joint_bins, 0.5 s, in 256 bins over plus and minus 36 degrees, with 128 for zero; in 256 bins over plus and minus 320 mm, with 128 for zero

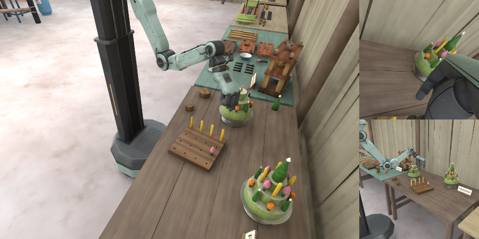R joints 15 28 96 -11 -87 15, 707 -193 255, 1 -1 -100, 84 -54 2, 18, tips 19 31 148, 20 83 150, 8 52 89, -13 48 79. Torso joints 713. Base. Camera 864 -995 847, -34 67 -66, 88 47 2

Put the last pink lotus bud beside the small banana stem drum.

168 140 57 157 187 90 40 128 128 128 128 128 128 128 128 128 128 128 128 128 128 128 128
